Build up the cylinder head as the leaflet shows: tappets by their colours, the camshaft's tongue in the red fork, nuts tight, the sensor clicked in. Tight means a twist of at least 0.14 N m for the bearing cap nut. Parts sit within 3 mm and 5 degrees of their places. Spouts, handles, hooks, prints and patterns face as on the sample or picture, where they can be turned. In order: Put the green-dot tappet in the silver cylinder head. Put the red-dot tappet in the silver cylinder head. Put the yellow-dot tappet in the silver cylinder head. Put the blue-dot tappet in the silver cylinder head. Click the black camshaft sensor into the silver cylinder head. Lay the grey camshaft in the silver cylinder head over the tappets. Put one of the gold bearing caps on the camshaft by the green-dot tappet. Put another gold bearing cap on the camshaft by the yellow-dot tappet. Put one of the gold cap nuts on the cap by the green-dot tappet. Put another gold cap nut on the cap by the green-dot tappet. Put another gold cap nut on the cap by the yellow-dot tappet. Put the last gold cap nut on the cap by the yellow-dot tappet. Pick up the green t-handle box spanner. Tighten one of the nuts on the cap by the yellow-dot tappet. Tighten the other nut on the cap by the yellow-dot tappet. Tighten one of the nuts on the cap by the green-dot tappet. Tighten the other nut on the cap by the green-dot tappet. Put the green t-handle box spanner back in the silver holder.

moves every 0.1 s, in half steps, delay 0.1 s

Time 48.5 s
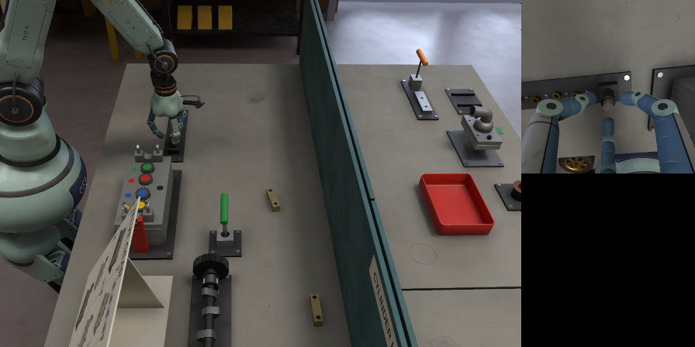C542 R444722536500600500445500416040t500472647i524514647m476514646e393590522

hold
hold
Rt500505500i496498500m503498501
hold
Rt500505500i496498500m504498500
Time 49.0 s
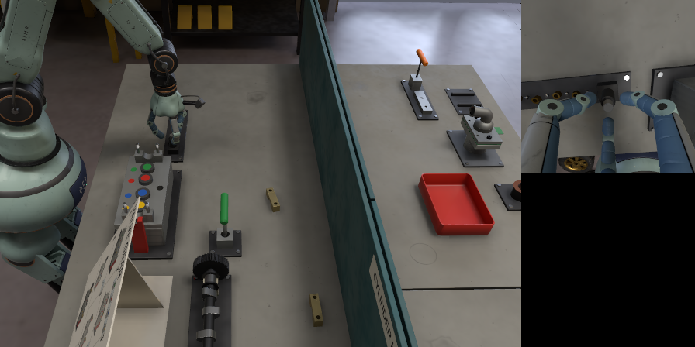C542 R444722537500600500445500416036t500475647i523513647m477514647e393590522

Rt500505500i496498500m505497500
Rt500505500i496498500m505497500
Rt500505500i496497500m505497500
Rt500505500i496497500m505497500
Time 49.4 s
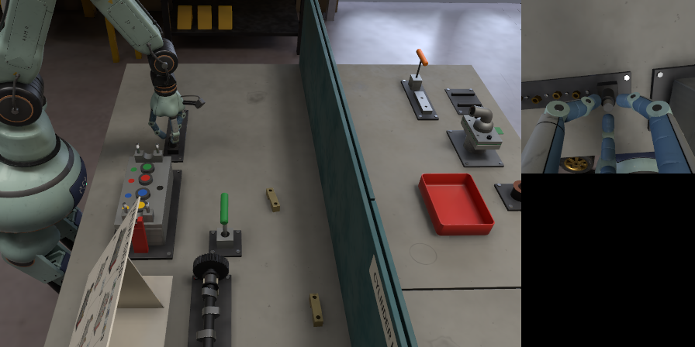C542 R444721537500600500445500416024t500481647i518511647m482511647e393590522

Rt500505500i496497500m505497500
Rt500505500i495498500m505497500
Rt500505500i495498500m505497500
Rt500501500i499500500m505497500
